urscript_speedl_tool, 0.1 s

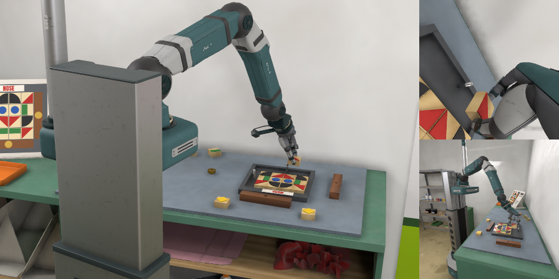R 297 728 1894, 36 93 -10, 26 0 97, 22, tips 16 22 124, 14 72 125, 6 45 63. Base. Camera 821, 1 33 94, 100 -2 0

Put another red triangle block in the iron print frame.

speedl(in_tool([-0.042, 0.051, 0.087, 0.00, 0.00, 0.00]), a=5)
rq_move(238)
set_thumb([0.000, 0.000, 0.000])
set_index([0.000, 0.000, 0.000])
set_middle([0.000, 0.000, 0.000])
set_base([0.000, 0.000, 0.00])
